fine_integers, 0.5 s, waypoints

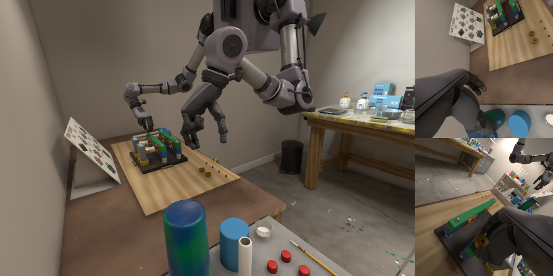R 399 -406 154, -1 0 -100, -30 95 0, 21, tips 14 28 124, 22 65 125, 5 63 125, -12 43 56, -28 40 51. L 450 343 298, 4 38 -93, -52 80 30, 65, tips 15 -7 125, 24 -86 125, 5 -87 125, -11 -40 66, -27 -37 60. Base. Camera 697 741 466, -50 -81 -32, -84 54 -5
39860,-40573,15353,4747,-31007,-35,2065,1443,2816,12373,2204,6462,12487,500,6299,12473,-1178,4282,5555,-2774,4015,5099,44953,34254,29780,-7853,28430,5373,6473,1515,-715,12459,2410,-8648,12533,500,-8726,12509,-1132,-4029,6600,-2701,-3747,5955,0,0,0

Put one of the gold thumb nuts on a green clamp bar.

39911,-40629,14496,4881,-31001,-22,534,1741,5008,11673,2104,5211,12086,500,5303,12072,-1161,4232,5589,-2740,3970,5117,45049,34290,29788,-7890,28411,5497,6479,1526,-715,12449,2446,-8632,12559,500,-8785,12517,-1127,-4026,6531,-2701,-3786,5993,17,-15,-4
